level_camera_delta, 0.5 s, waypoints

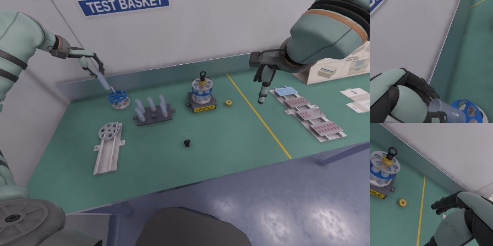R 199 233 290, 0 100 0, 25 0 97, 81, tips 13 -10 103, 18 89 104, 3 90 105. L -374 261 472, 1 100 0, -42 0 -91, 18, tips 13 -23 104, 18 -54 105, 3 -54 105. Base. Camera 463, -5 80 60, 100 6 0

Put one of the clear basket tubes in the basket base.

R500500500 L468525515500493501486t501489497i500507498m500504499 B500500500
